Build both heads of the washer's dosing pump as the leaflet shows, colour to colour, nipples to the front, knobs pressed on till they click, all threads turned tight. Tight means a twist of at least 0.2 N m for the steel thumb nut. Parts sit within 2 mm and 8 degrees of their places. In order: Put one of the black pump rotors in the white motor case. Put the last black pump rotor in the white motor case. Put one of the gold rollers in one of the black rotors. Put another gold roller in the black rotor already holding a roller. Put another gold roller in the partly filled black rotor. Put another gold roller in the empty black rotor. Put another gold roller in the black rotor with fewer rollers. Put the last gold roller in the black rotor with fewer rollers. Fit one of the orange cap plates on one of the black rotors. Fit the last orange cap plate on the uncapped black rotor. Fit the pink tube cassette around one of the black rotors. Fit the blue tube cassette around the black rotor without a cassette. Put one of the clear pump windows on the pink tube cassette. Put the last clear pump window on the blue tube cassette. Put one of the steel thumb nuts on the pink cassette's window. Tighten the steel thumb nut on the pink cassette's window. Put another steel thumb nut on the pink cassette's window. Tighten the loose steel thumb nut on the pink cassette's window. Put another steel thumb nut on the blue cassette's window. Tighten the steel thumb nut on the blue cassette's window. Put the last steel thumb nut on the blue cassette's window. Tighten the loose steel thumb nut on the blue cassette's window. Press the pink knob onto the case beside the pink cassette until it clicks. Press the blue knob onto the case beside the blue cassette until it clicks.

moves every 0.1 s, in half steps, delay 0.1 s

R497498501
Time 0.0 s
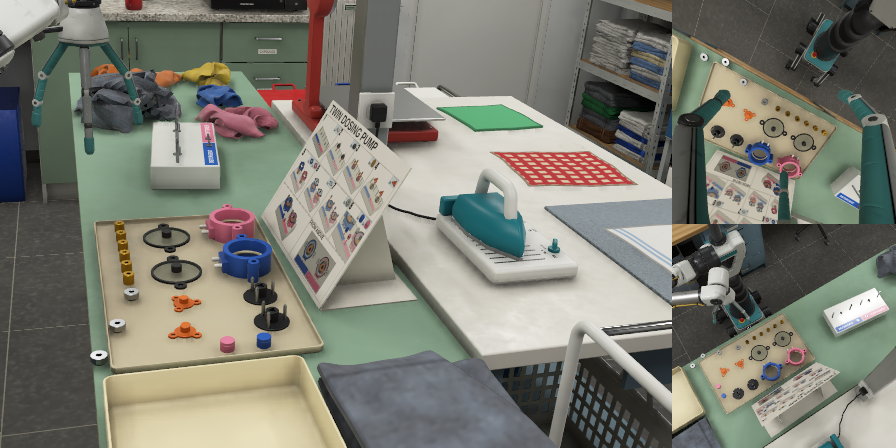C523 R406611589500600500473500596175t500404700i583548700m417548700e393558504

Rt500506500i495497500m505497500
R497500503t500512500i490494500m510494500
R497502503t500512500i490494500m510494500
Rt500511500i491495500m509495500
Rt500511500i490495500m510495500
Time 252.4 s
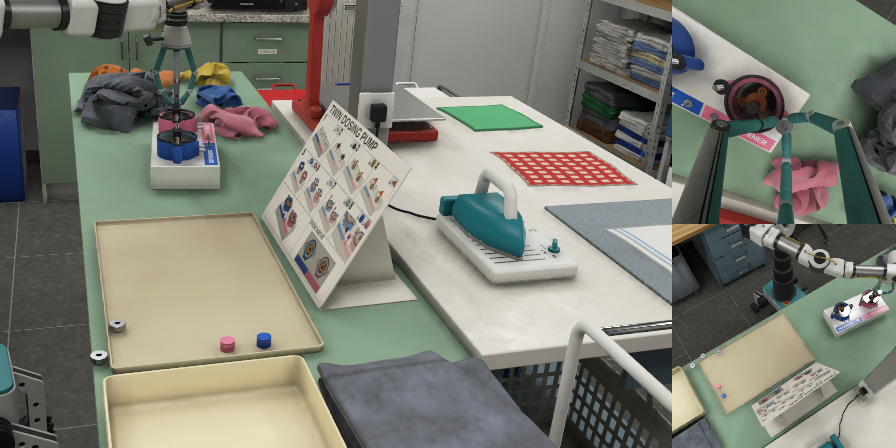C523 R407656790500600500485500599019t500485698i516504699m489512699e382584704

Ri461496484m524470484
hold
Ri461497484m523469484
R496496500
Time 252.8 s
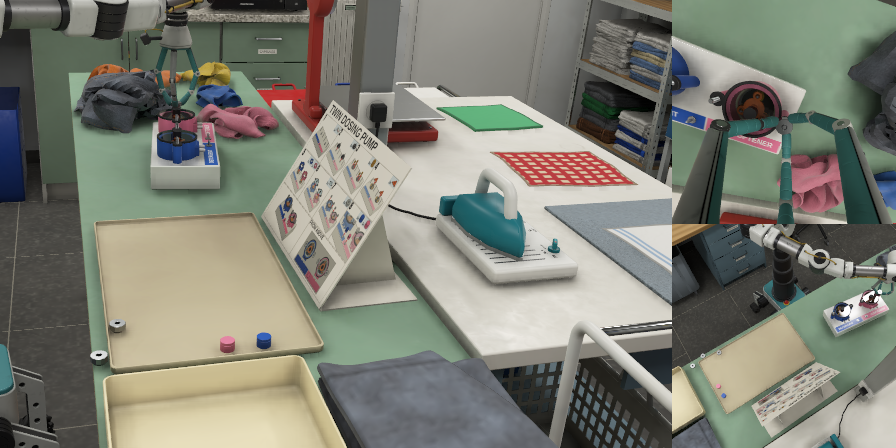C523 R407656790500600500497500600019t500484698i512510699m488511699e382584703

Ri470484486
Rt500518494i479486491m519478489
R497496498498494499500t500506498i493495497m507492497
R495496497498482499500t500500499i500501500m500501500
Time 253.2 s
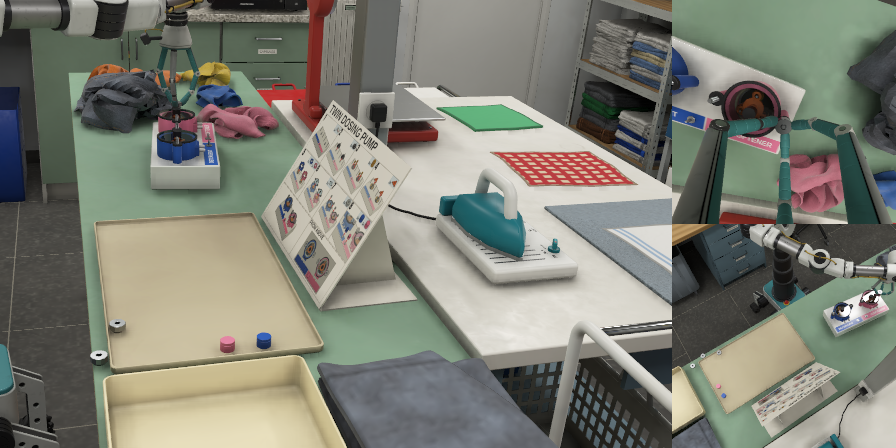C523 R407656790500600500497500600019t500483698i509513698m487509699e382584703

R495496497500452500500t500499500i501501500m499501500
R497496498500422500500t500499500i501501500m499501500
R498498499500400500500t500498500i502501500m499501500
R498498499501398498500t500498500i503501500
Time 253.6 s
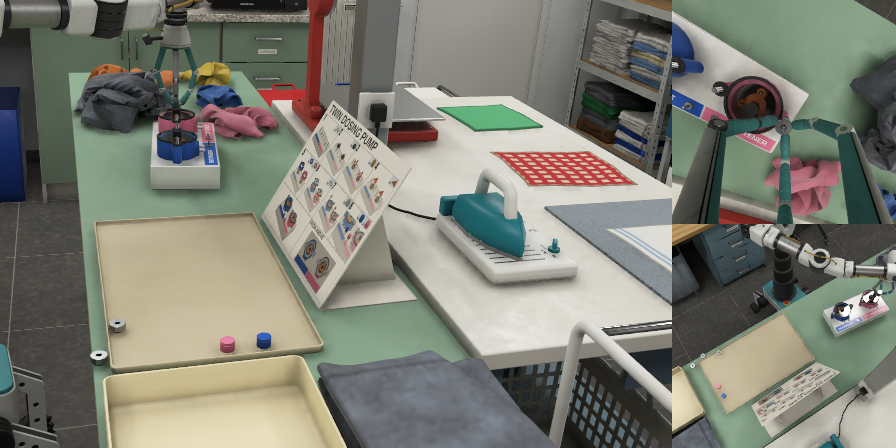C523 R407655790500600500468500595024t500482698i511515698m484511699e382583704

R497498501500426500500i502501500
R498498499
Ri503499500m498500499
Rt500499501i505497501m497500500
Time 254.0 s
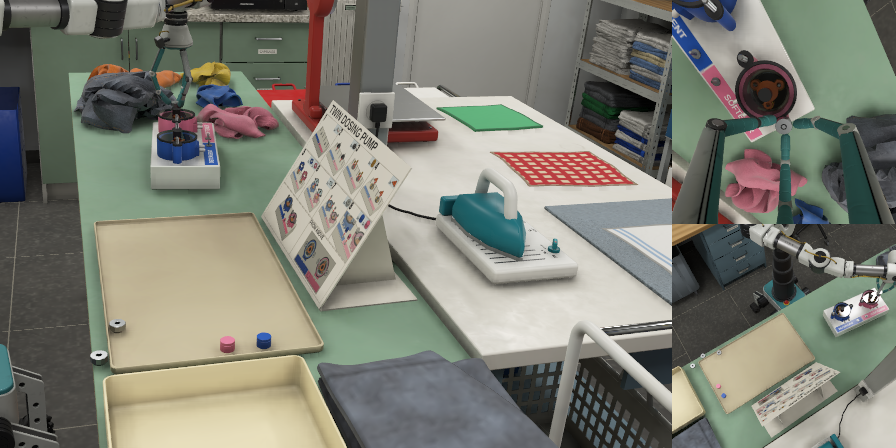C523 R407655790499600500433500574028t500480698i513516698m484512699e382583704

Rt500498501i505497501
Rt500498501i504498501
Rt500504500i498496500m503497500
hold
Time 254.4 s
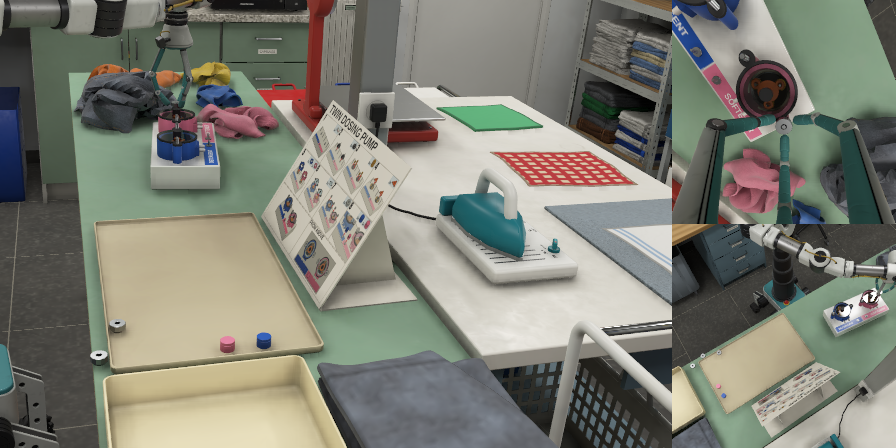C523 R407655790499600500433500574031t500478699i519512699m481512699e382583704

Rt500505500i496497500m504497500
Rt500499500i496498500m499500500
Rt500499500i496497500m499500500
Rt500506498i494496497m508495497
Rt500515495i484491493m518489493
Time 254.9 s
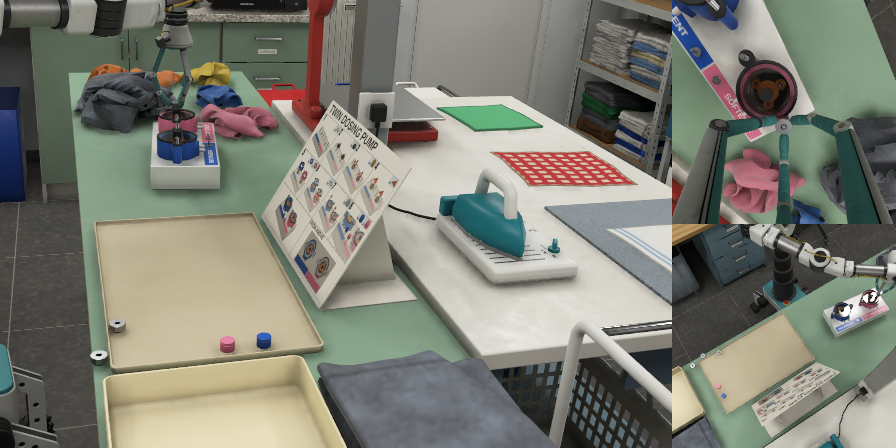C523 R407655790500600500433500574022t500482699i514508699m484509699e382583704

Rt500517494i481489491m521488492
R497498498501506498500t500518494i478487490m523487491
R496498500501520498500
R496496500500532500500m521486491
R496496500500540500500
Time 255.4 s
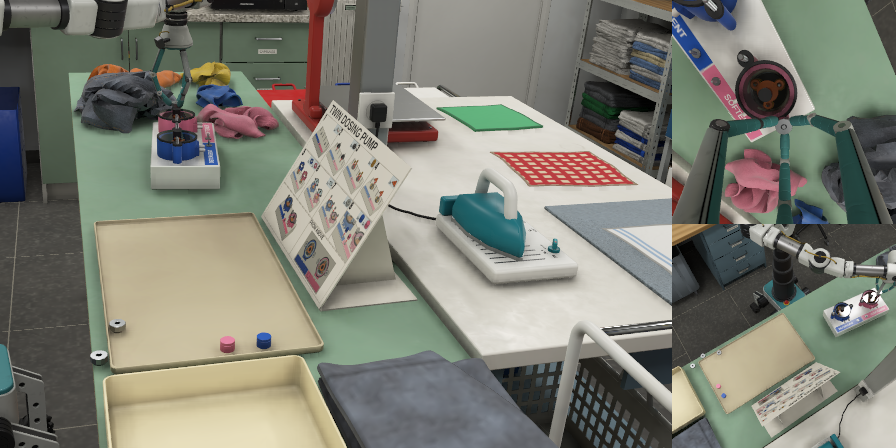C523 R407656790500600500438500578020t500484698i514508699m486510699e382583703

R496496500500542500500t500520493i474486488m523483489
R494496499500542500500t500522492i469486487m526481488
R494496499500542500500t500525490i465485484m527479486
R494496499500542500500i464487484
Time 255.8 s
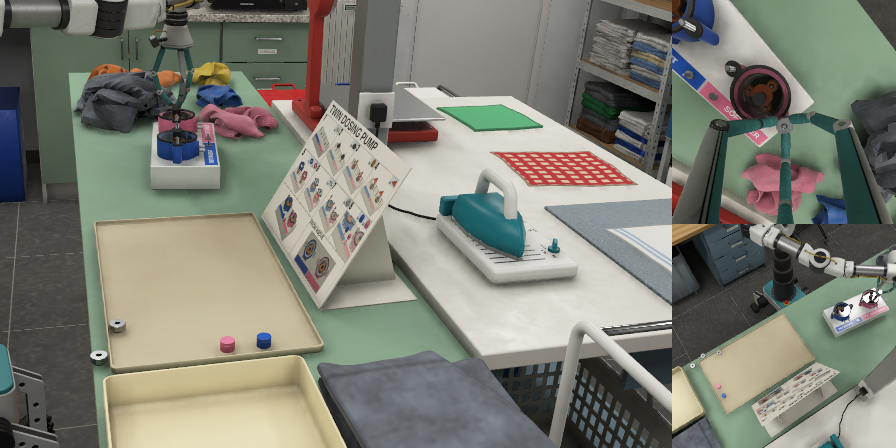C523 R407656790500600500458500591020t500484698i516505699m488511698e382583703

R496496500500542500500t500525491m526477486
R498498499500542500500t500517495i474495491m518480491
R497496501500542500500t500517494i473496490m518478490
R497496501500542500500t500520493i469496488m520474488
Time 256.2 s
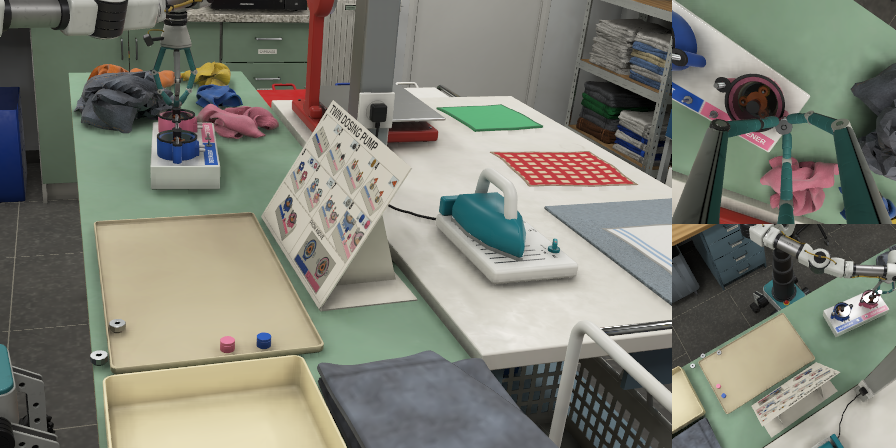C523 R407656790500600500481500598019t500485698i515503698m489513699e382583703

R497498501500534500500t501523492i465496486m522471486
Rt501524491i464497485m523469485
Rt501524491i463499485m522468485
Rt501524491i463500486m521466485
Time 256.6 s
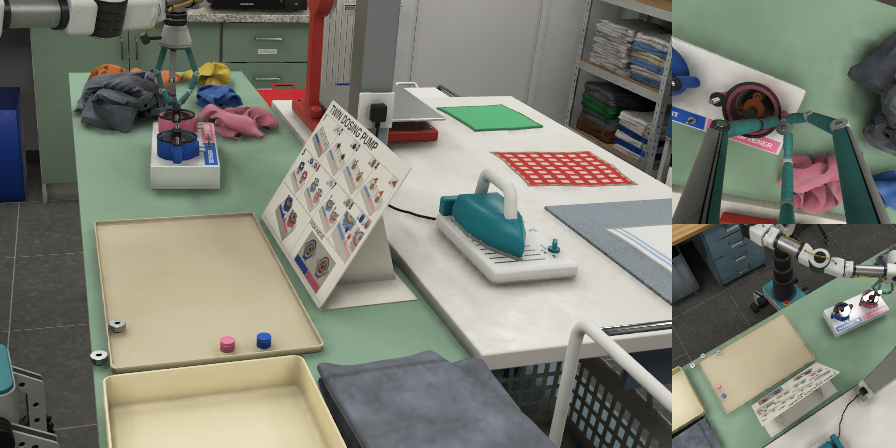C523 R407656790500600500499500600018t500485698i514501698m490514698e382584704

hold
Rt501524491i462502485m520464484
Rt501518494i473496490m520476489
R500496500t500506498i490500497m506491497
Rt500499500i500501500m499500500
Rt500499500i501501500m498500500
Rt500499500i500502500m497500500
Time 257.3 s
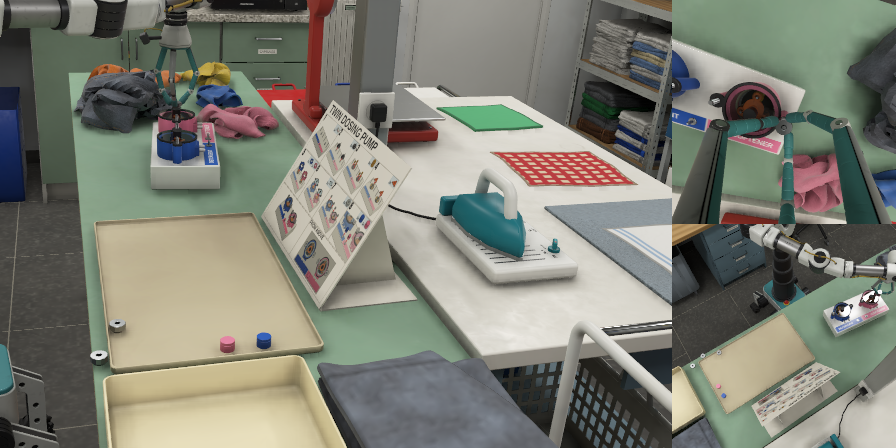C523 R407655790500600500499500600022t500483698i517501699m489515699e382583704

Rt500498500i500502500
Rt500496500i501503500m497501500
R496498500t500497500
Rt500500499i501503499m498501500
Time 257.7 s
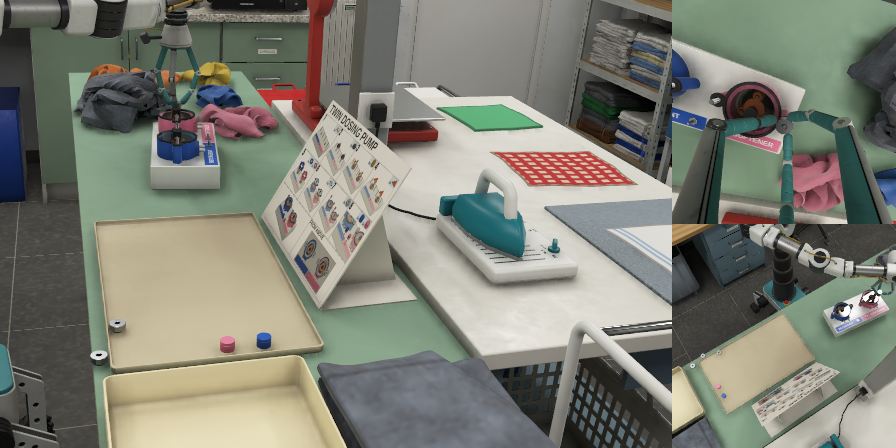C523 R407655790500600500499500600028t500479698i519503699m485516699e382583704

Rt500501500i500501500
R497496498i501502500m499500500
R497480498t500498501i502504501m497498500
R499464490500496500500i501505501m497497501
R500456465500486500500t500498501i501504501m497497501e534496462
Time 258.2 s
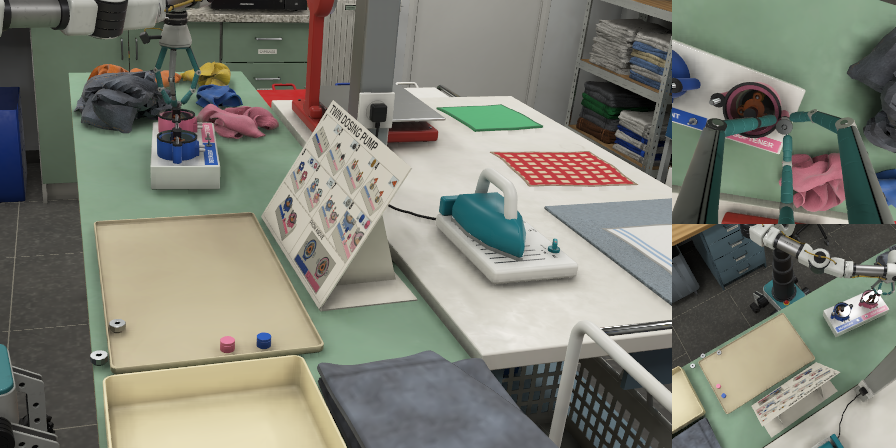C523 R407654790500600500499500600030t500479699i520507699m483515699e383582703

R504458430500478500500t500498501i500503501e561510427
R506468395500472500500i500502500e581522390
R509478371500470500500i500501500m499499500
R507486358500470500500
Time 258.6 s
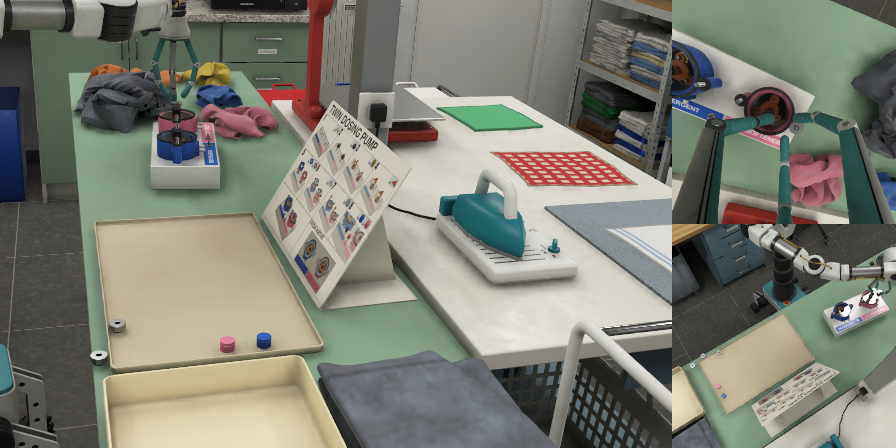C523 R408648778500600501487499599033t500477700i520511700m480513700e395585686

R506492355499470502500
R506496355497470501500
R505500357496468502500
R507500358497468501500
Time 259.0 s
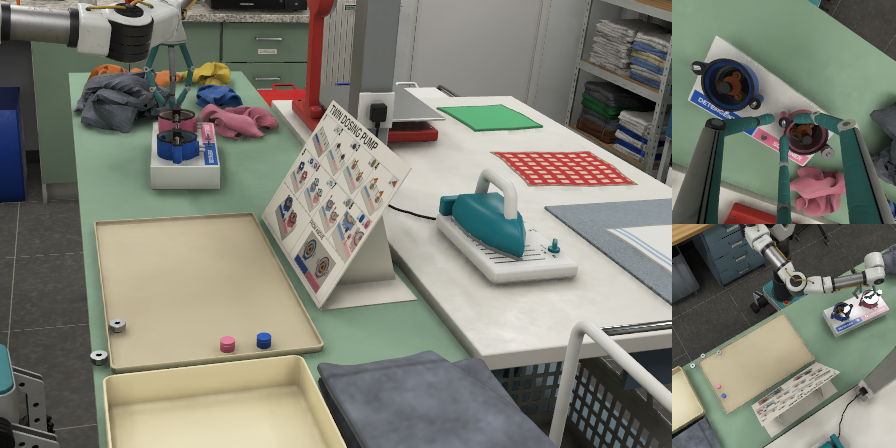C523 R410647753501600501469499595033t500477700i520511700m480512700e405588662

R507502358497468501500
R507504358497470501500
R507504358497470501500
R506504360498470503500
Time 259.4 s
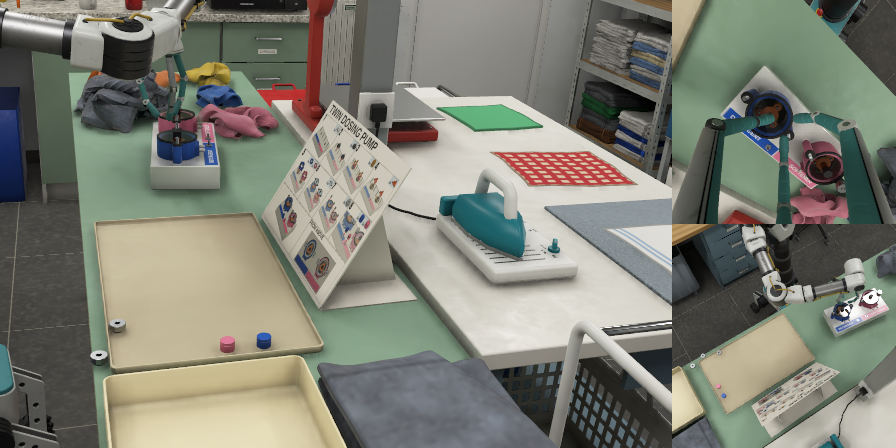C523 R411647729501600501452500588033t500477700i520511700m480512700e408590638

R508506361499470502500
R509508359499470502500
R509508359497470501500
R507508358497468501500
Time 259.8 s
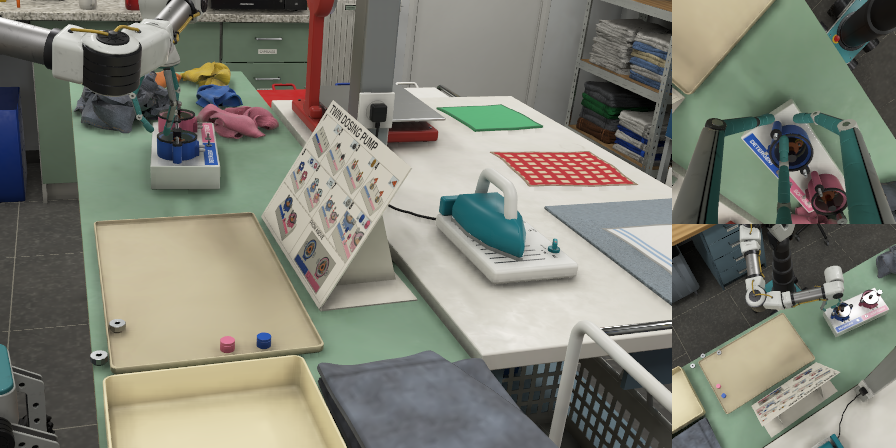C523 R413649705500600501438499578033t500477700i520511700m480512700e405590614

R506510360497468501500
R508510361499470502500
R508508361499470502500
R508510361500470500500
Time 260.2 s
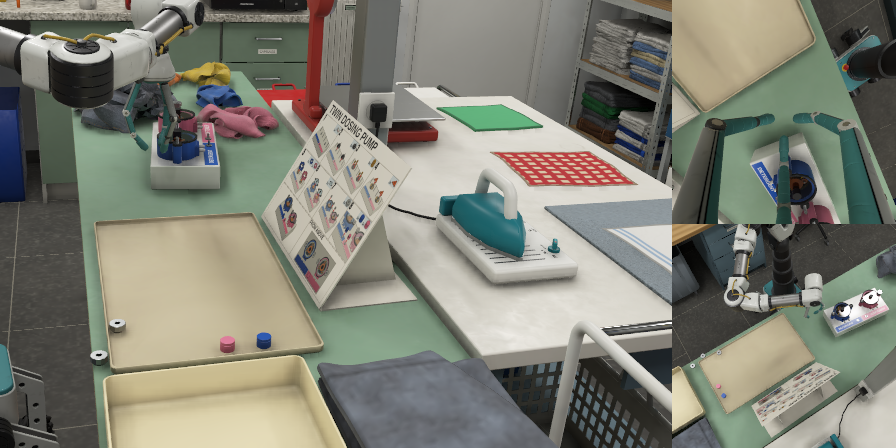C523 R415651681500600501424499565033t500477700i520511700m480512700e397589591

R508512361498470499500
R506514360498470499500
R508512361498470499500
R508512361500470500500
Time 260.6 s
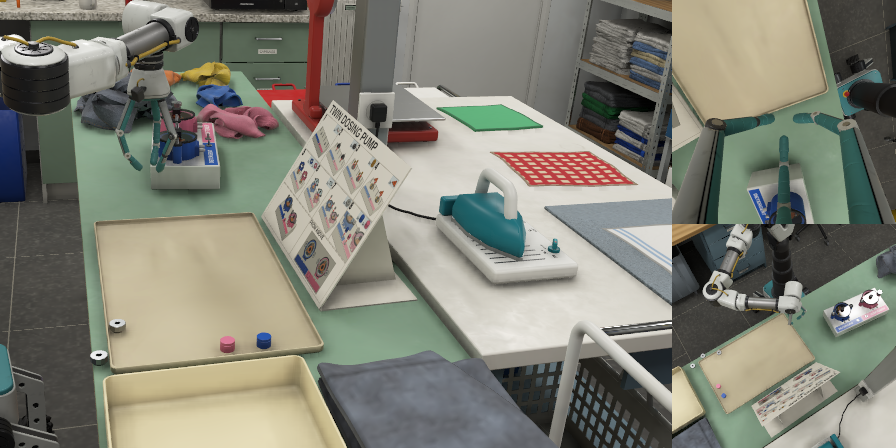C523 R417653657500600500414500551033t500477700i520511700m480512700e383586571

R508514361500470500500
R508516361499468502500
R508516361498468499500
R508516361498468499500
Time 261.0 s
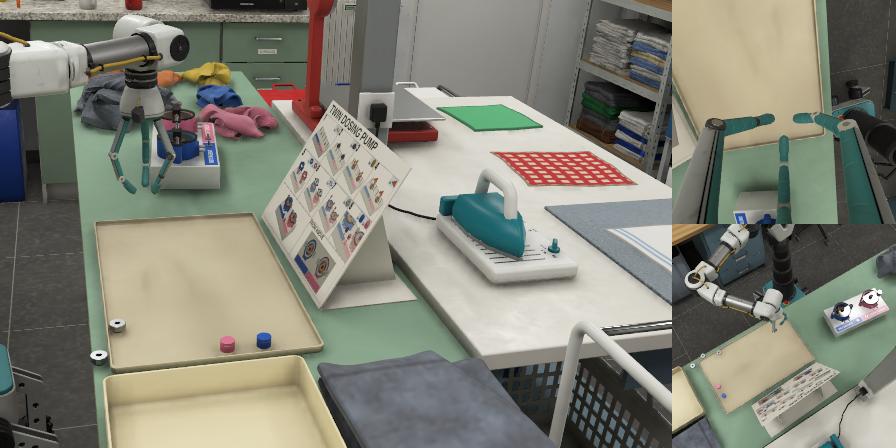C523 R418656633500600501406499534033t500477700i520511700m480512700e367580557

R508518361498470499500
R508518361500470500500
R508520361500470500500e425468463
R508522361500470500500
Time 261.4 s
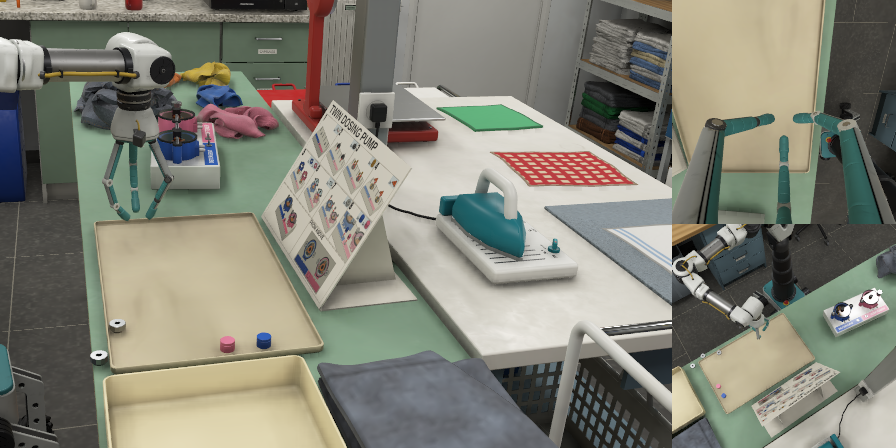C523 R420660609500600500401500517033t500477700i520511700m480512700e353573549

R507524362498470499500
R507526362498470499500
R507528362498468499500
R507532362501468498500
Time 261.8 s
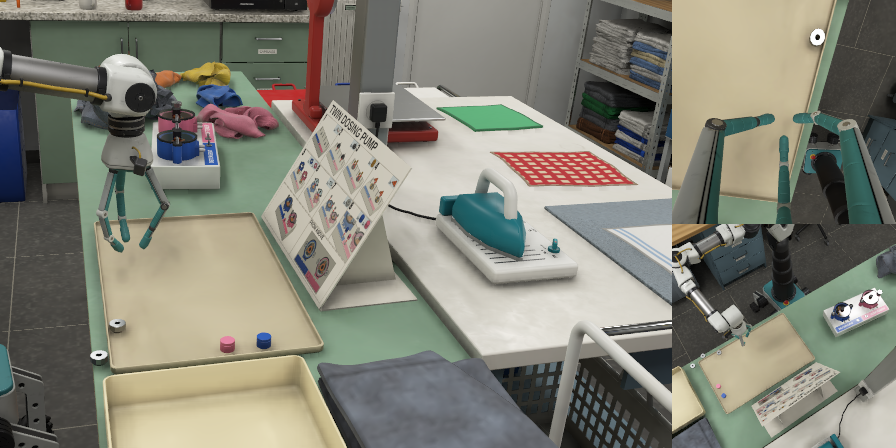C523 R422664585499600500400499499033t500477700i520511700m480512700e344569546

R507536365501468498500
R508540372499470497500e489506496
R507544386498470499500
R504544414498470499500
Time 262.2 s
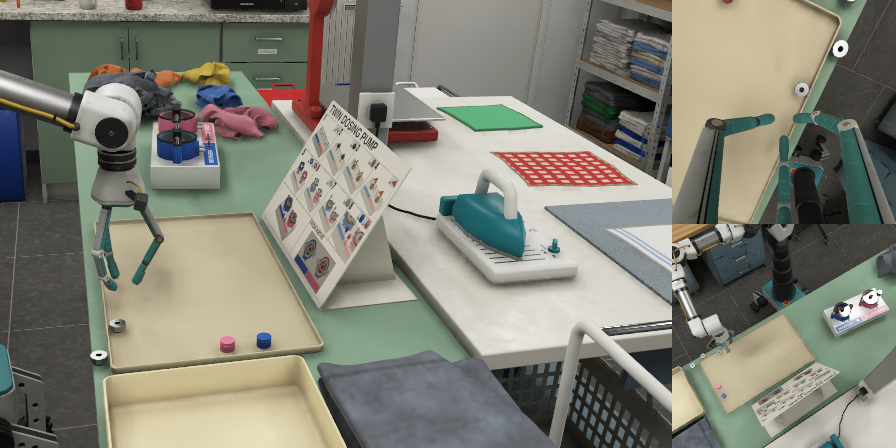C523 R423671562499600501402500481033t500477700i520511700m480512700e341568545

R500542444498470499500
R499528474498478499500
R499512490
hold
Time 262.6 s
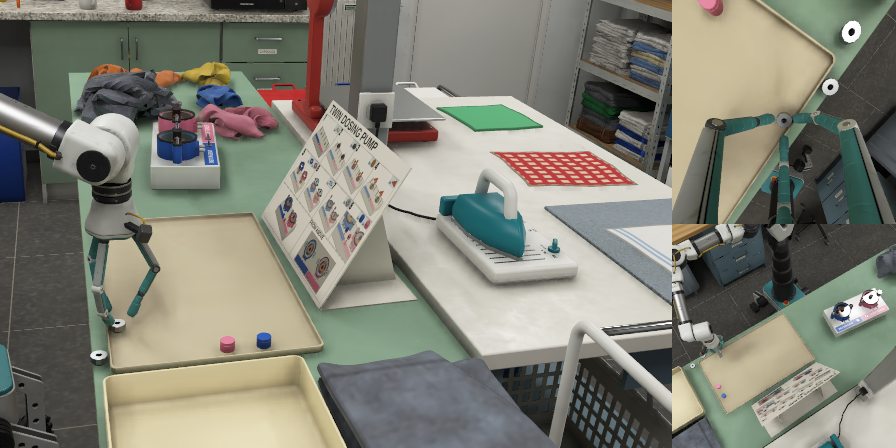C523 R424678552499600500406499466033t500477700i520511700m480512700e342569545

hold
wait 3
R498496503
R497496505
hold
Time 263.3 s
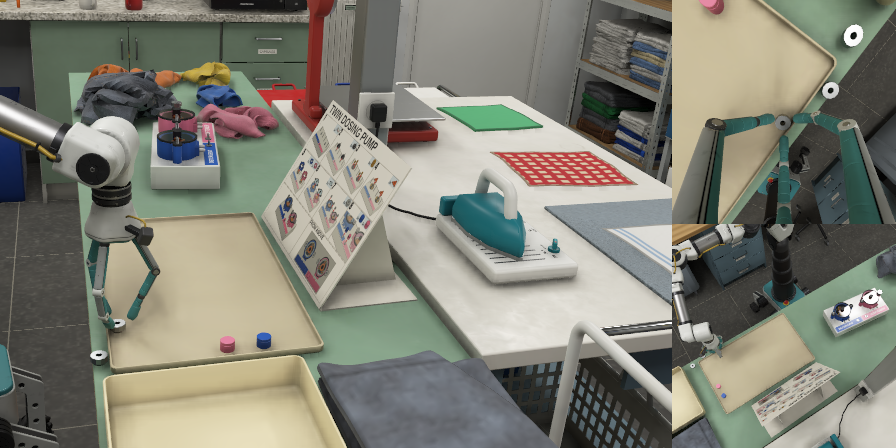C523 R424678552500600500406500465033t500477700i520511700m480512700e342569545

hold
hold
R502502504
R506508506
R510514506
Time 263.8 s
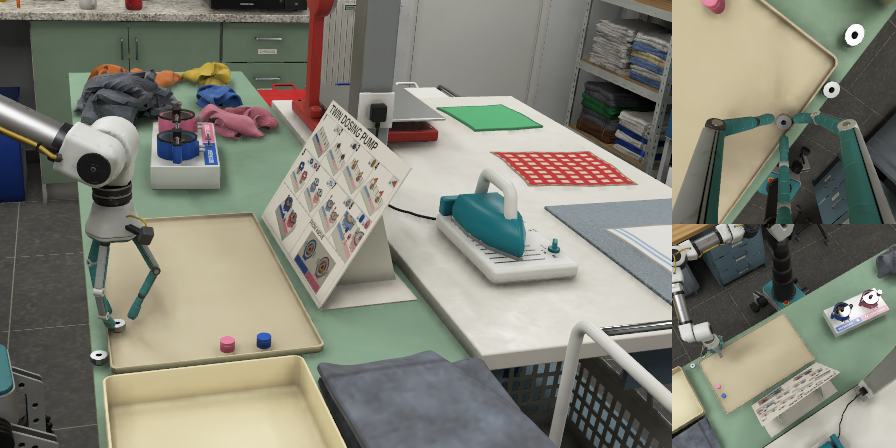C523 R425678553500600500406499465033t500477700i520511700m480512700e343569545

R510514506
R507514504
R501510503
R498506503
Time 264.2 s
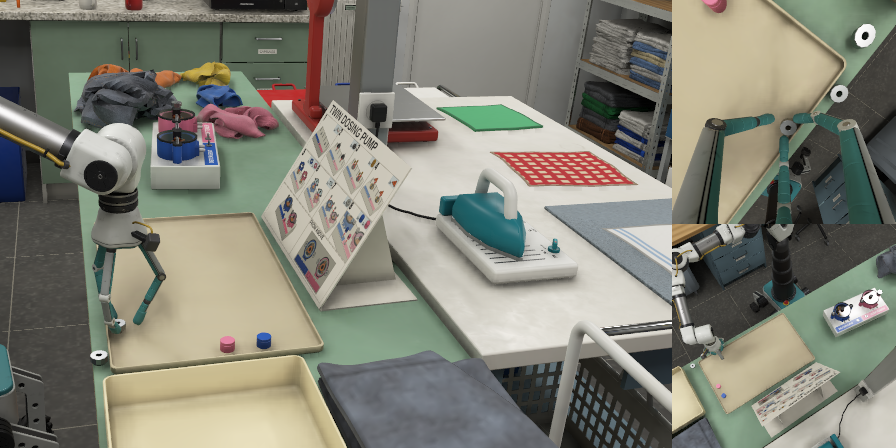C523 R426681553499600500406499465033t500477700i520511700m480512700e345571546

R496502502
hold
hold
hold
Rt500503500i497499500m503498500
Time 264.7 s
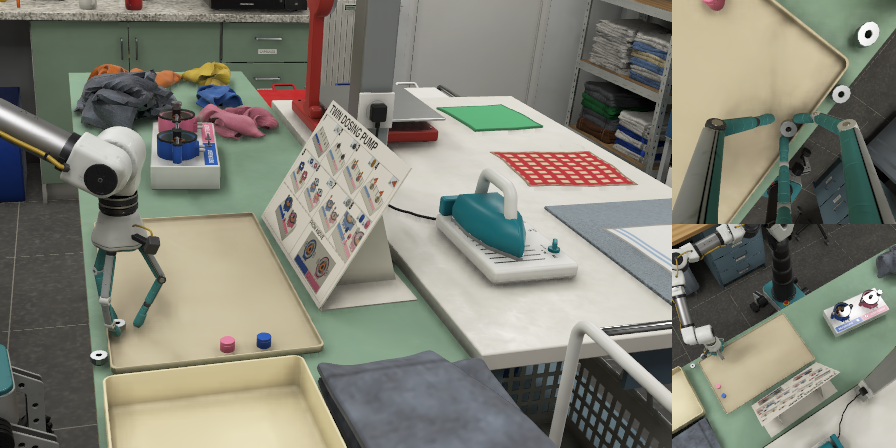C523 R426682553499600500406499465033t500477700i520511700m480512700e345571546

Rt500505500i495498500m505497500
Rt500505500i495497500
Rt500505500i500500499m501500500
Rt500505500i500500499
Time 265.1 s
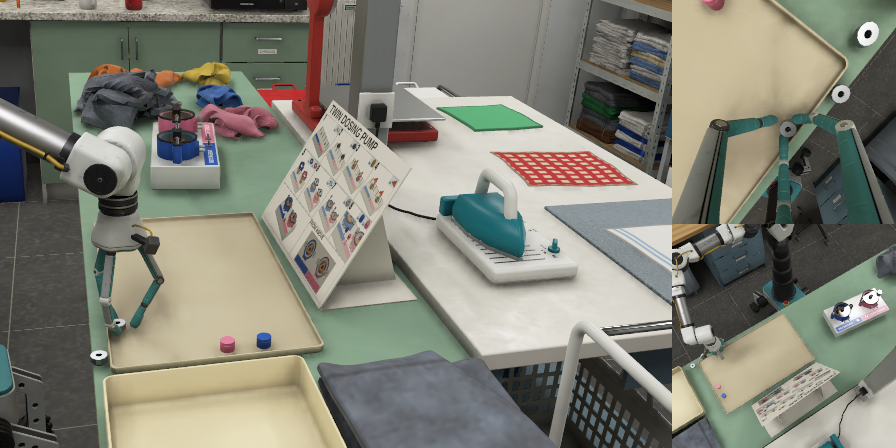C523 R426682553499600500406499465026t500483700i518510700m482510700e345571546

Rt500505500
Rt500505500
Rt500505500
Rt500505500
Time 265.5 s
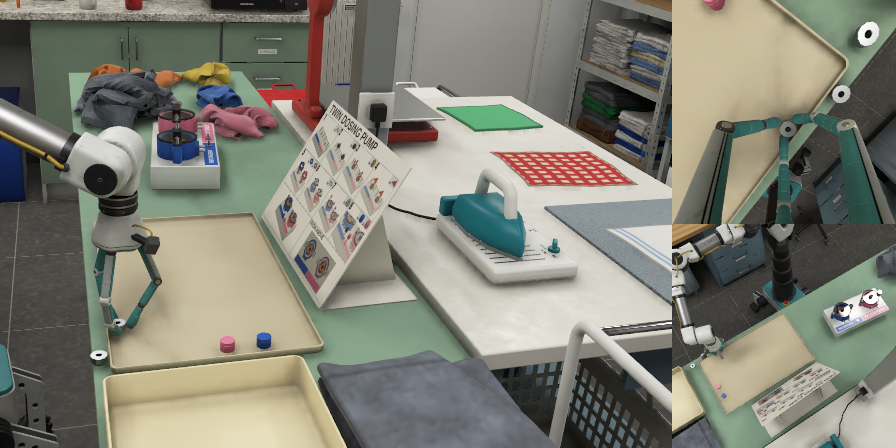C523 R426682553500600500406499465022t500489700i519510699m482510700e345571546

Rt500502499i498499499m504498498
Rt500504498i493496498m510494497
Rt500505497i491495497m511493496
R498492503t500505498m509495497
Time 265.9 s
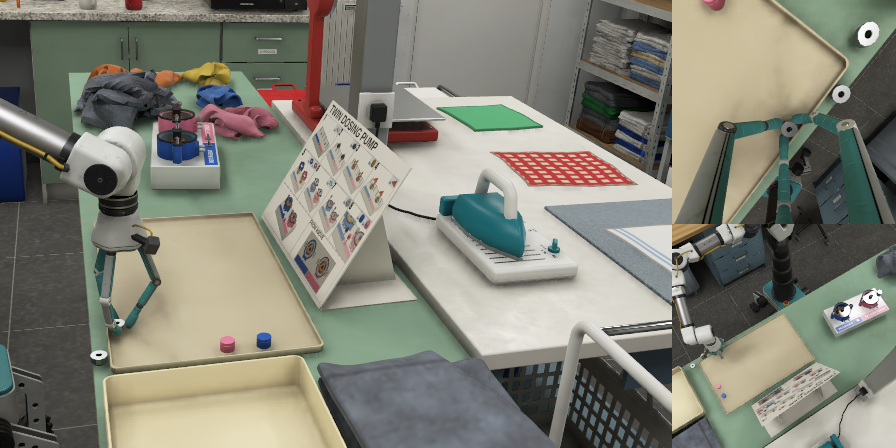C523 R426682553499600500406499465018t500492699i518509699m484509699e345571546

R497474505501496498500
R496454514501488498500i491497498
R495442536500476500500
R492440565500464500500
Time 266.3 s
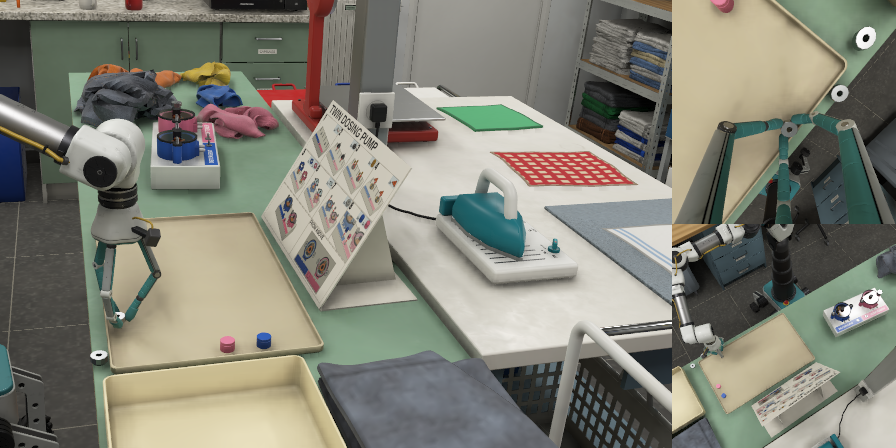C523 R426677555500600500408500460018t500492698i517510699m484509699e343569545

R492446593500456500500
R490452608500452500500m510497497
R489458617500452500500
R489462621499452502500
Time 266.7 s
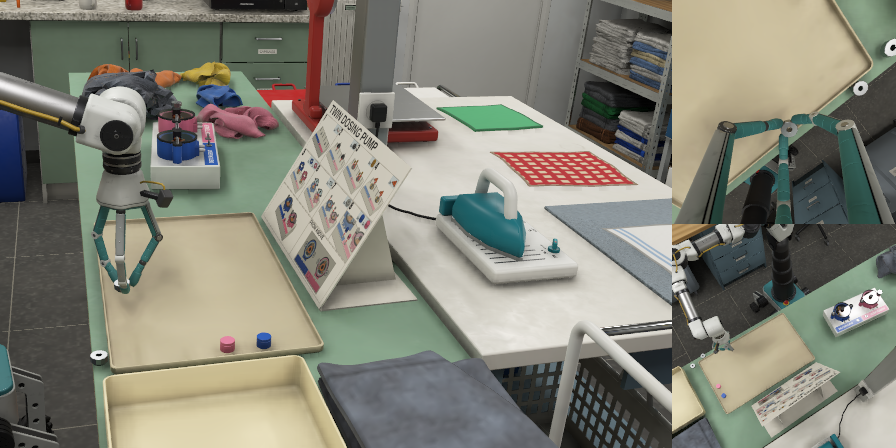C523 R425669572500600500422500437018t500492698i517510699m484509699e343569545

R488466623499454502500
R488468623500454500500
R488470623502454501500
R487470625502452501500
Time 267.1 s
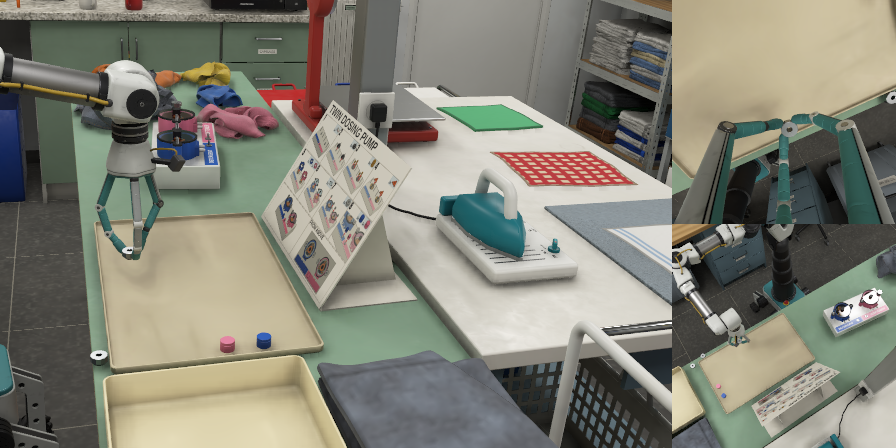C523 R424663592500600500442500418018t500492698i517510699m484509699e349571547

R489472626502452501500
R489474626500452500500
R488474623500454500500
R488476623500454500500
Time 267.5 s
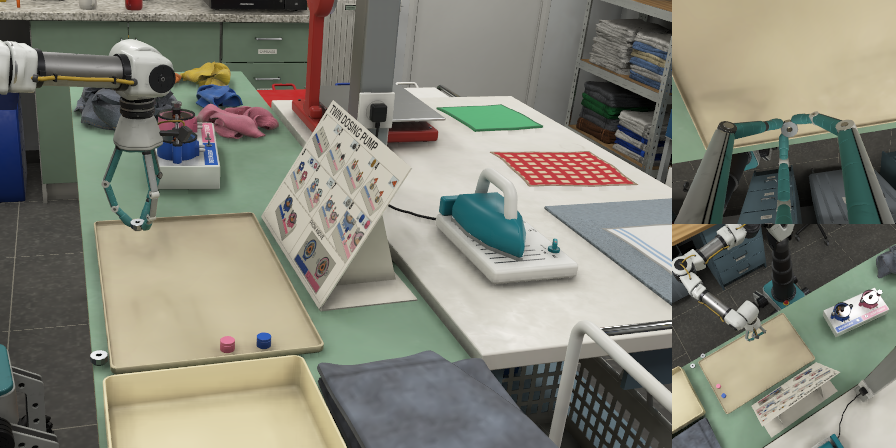C523 R422659613500600500467500405018t500492698i517510699m484509699e359576552

R488476623502454501500
R489478626502452501500e572526547
R487478625500452500500t500503499i490496497
R487478625500452500500
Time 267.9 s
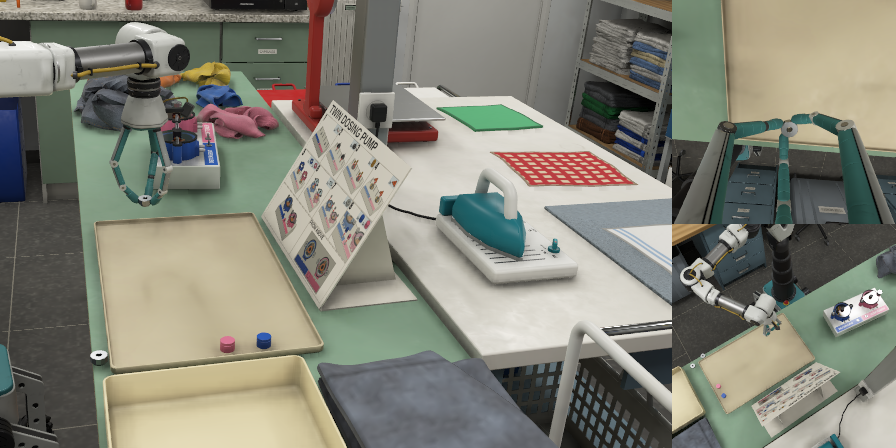C523 R421656634500600500495500400018t500492698i517510699m484509699e372581561

R487478625500454500500
R489480626500454500500
R489482626500454500500
R489482626501452498500
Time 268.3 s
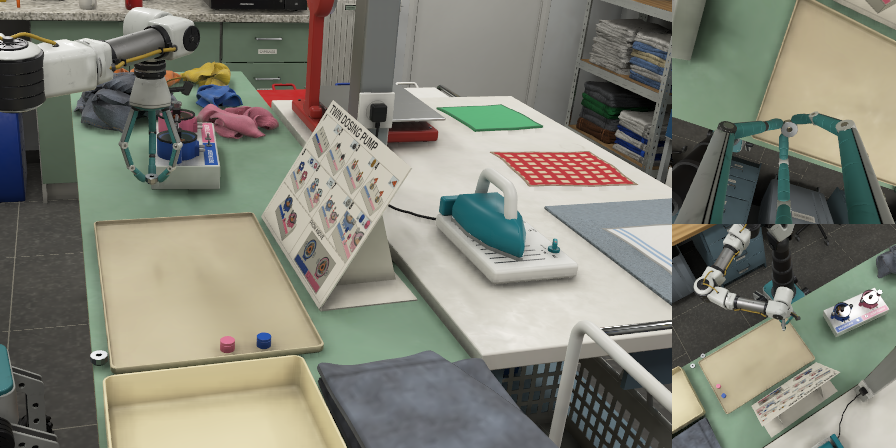C523 R419653655500600500522500402018t500492698i517510699m484509699e386585574

R487482625501452498500
R487482625501452498500
R487482625500454500500e559506602
R489484626500454500500e554502606
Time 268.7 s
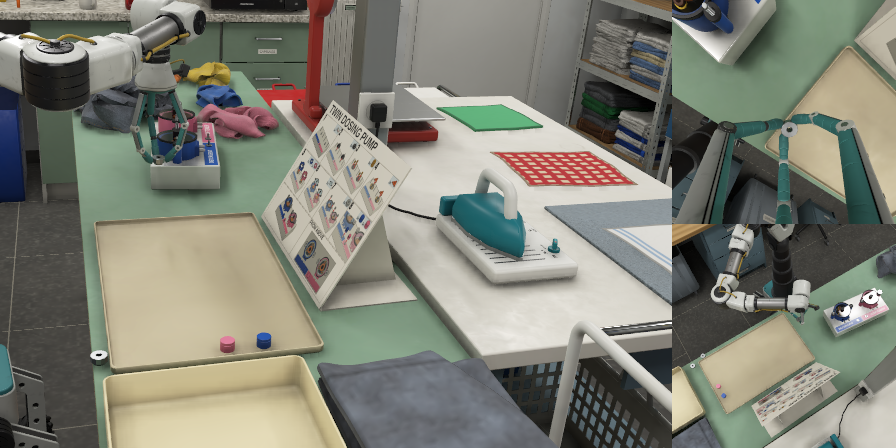C523 R418650677500600500548500412018t500492698i517510699m484509699e397588591

R487486625500454500500
R487486625501452498500
R487486625501452498500
R487488625501452498500m510498497
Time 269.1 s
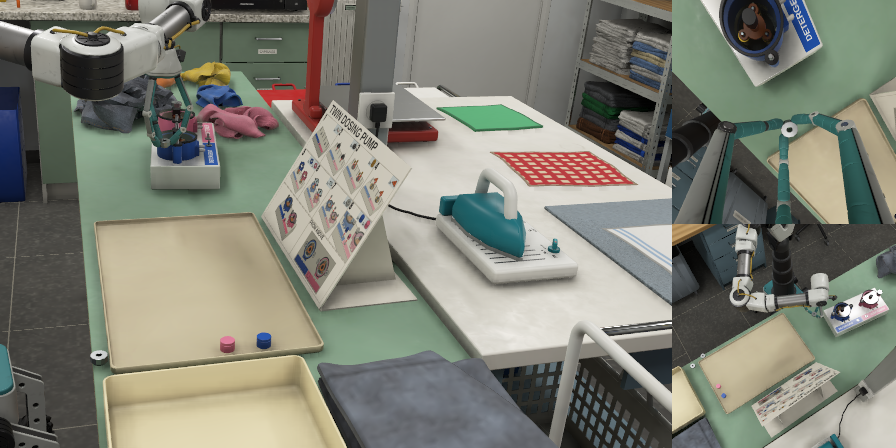C523 R416648698500600500571500429018t500492698i517510699m484509699e405588611

R487488625501454498500
R487488625503454499500
R489490626503454499500
R487492625500454500500
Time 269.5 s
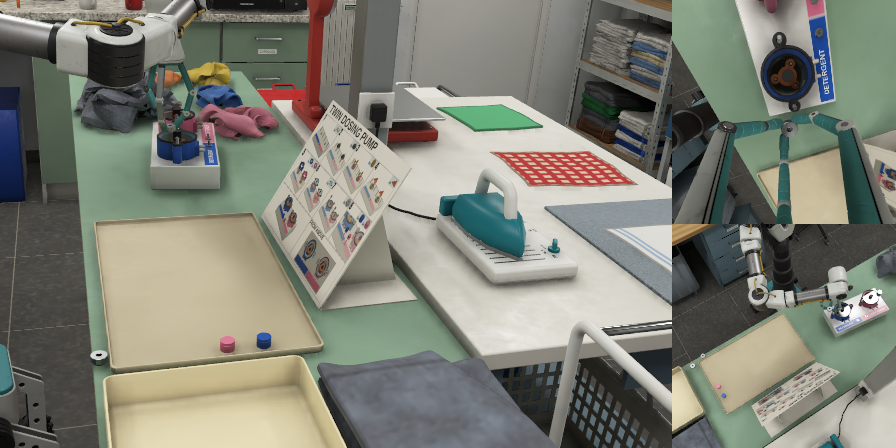C523 R415647719500600500587500451018t500492698i517509699m484510699e409587631

R488494627501452498500
R486494626501452498500
R486498626501452498500
R488502623501454498500i488496496m511496497
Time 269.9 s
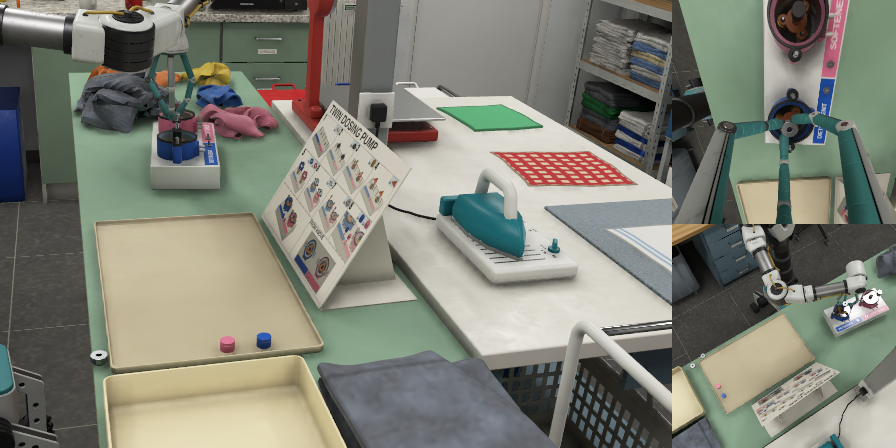C523 R413647740500600500597500477018t500492698i517509699m484510699e408585653

R489506617501454498500t500502500i489497497m510496498
R488512607501454498500i489497496m510496497
R491518583503454499500t500504499i488496496m512496496
R493524556503456499500t500503499i490497497m510497497
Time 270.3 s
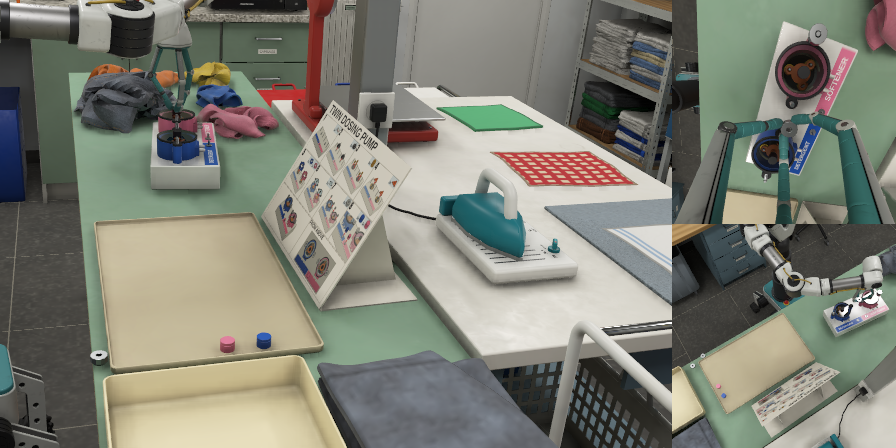C523 R412649759500600500600500504018t500492699i517509699m484509699e403584671

R497518528501470498500
R496510511501484498500
hold
hold
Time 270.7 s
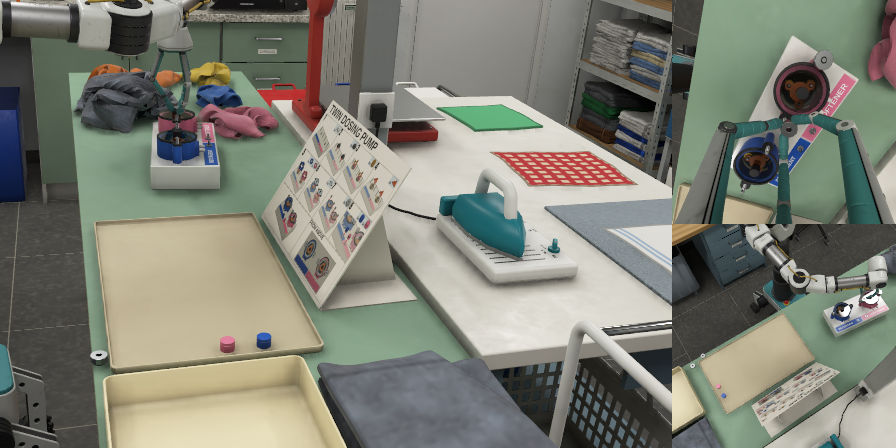C523 R411651763500600500598500518018t500492699i517509699m484509700e401585674

hold
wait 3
R498498499
hold
hold
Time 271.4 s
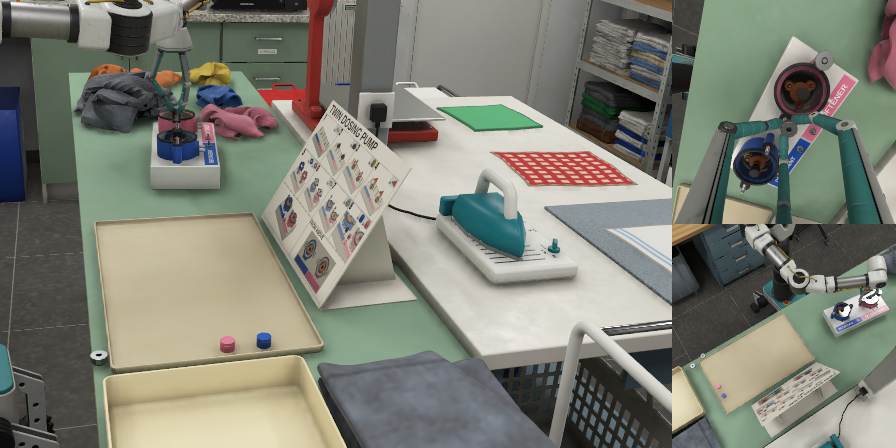C523 R412651762500600500598500518018t500492699i517509699m484509700e402585674

R496498500
hold
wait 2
R493498500
R489498498
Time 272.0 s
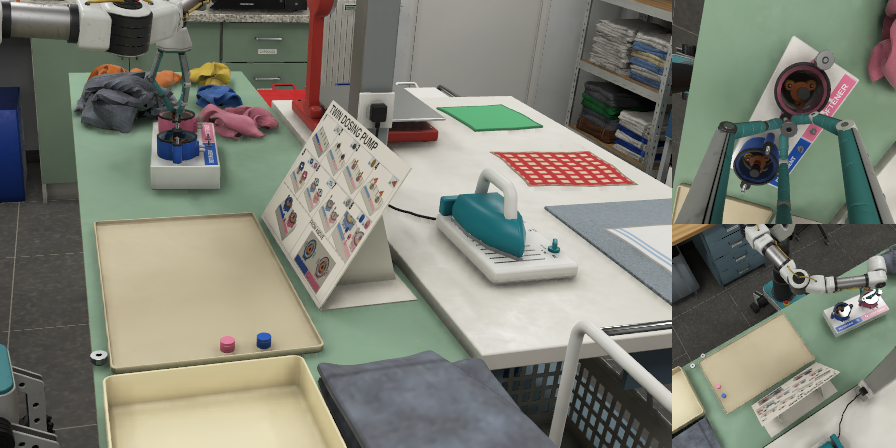C523 R411651762500600500598500518018t500492699i517509699m484509700e402585673

R488498497
hold
hold
hold
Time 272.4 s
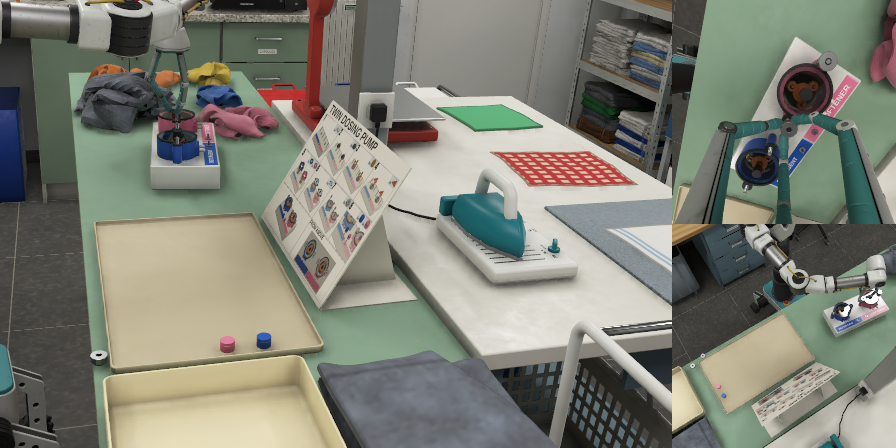C523 R410651762500600500598500518018t500492699i517509699m484509700e402585673

hold
R497500501
R496506502
R496510502
R496510502m511497497
R497504501
